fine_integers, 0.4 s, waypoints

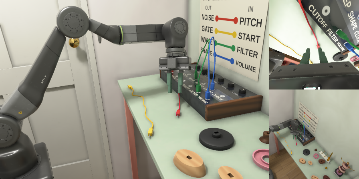R 652 -192 75, -22 -27 -94, 62 -78 8, 27. Base. Camera 199 -816 401, 39 84 -38, 89 -45 -8
65224,-19243,7538,27634,9388,-4486,2672,0,0,0

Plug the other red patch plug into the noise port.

63334,-23966,4413,26001,11603,-6954,2672,8,19,0
